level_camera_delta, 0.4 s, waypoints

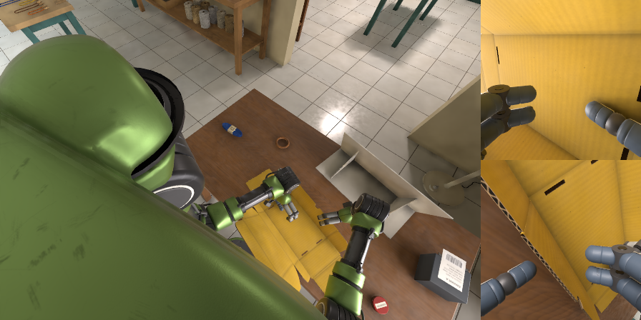R 346 845 181, -53 85 -1, -83 -53 -16, 46, tips 0 -32 130, 12 31 131, -12 31 131. L 199 877 215, 28 80 -52, -39 59 70, 47, tips 0 32 129, 12 -31 131, -12 -32 130. Base. Camera 1680, 0 88 48, 100 0 0

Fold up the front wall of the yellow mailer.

R537513450502539515501t500500500i500500500m500500500 L497508500498500500516t500524503i500500500m500500500 B500500500
